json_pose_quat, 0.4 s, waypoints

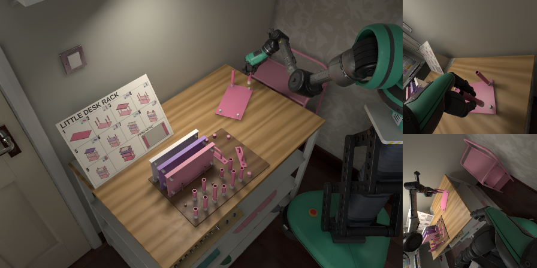R 306 -51 255, -49 86 -13, 64 26 -72, 96, tips 15 -12 123, 21 106 124, 4 106 125, -13 107 122, -28 104 102. L 495 494 128, -1 5 -100, 10 -99 -5, 7, tips 14 -35 124, 23 -56 125, 6 -57 125, -10 -43 56, -22 -42 51. Base. Camera -848 728 1152, 68 0 -74, 0 -100 -1
{"right": {"position": [0.306, -0.051, 0.255], "rotation": [0.655, -0.604, -0.447, -0.078], "gripper": 0.096, "thumb": [0.015, -0.012, 0.123], "index": [0.021, 0.106, 0.124], "middle": [0.004, 0.106, 0.125], "ring": [-0.013, 0.107, 0.122], "little": [-0.028, 0.104, 0.102]}, "left": {"position": [0.495, 0.494, 0.128], "rotation": [0.026, -0.998, -0.048, 0.005], "gripper": 0.007, "thumb": [0.014, -0.035, 0.124], "index": [0.023, -0.056, 0.125], "middle": [0.006, -0.057, 0.125], "ring": [-0.010, -0.043, 0.056], "little": [-0.022, -0.042, 0.051]}, "base": [0.000, 0.000, 0.000]}

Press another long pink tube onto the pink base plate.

{"right": {"rotation": [0.653, -0.606, -0.447, -0.078]}, "left": {"position": [0.503, 0.488, 0.105], "rotation": [0.030, -0.998, -0.047, 0.000], "gripper": 0.000, "thumb": [0.014, -0.049, 0.119], "index": [0.022, -0.049, 0.123], "middle": [0.006, -0.049, 0.122], "ring": [-0.010, -0.041, 0.057], "little": [-0.021, -0.041, 0.051]}}
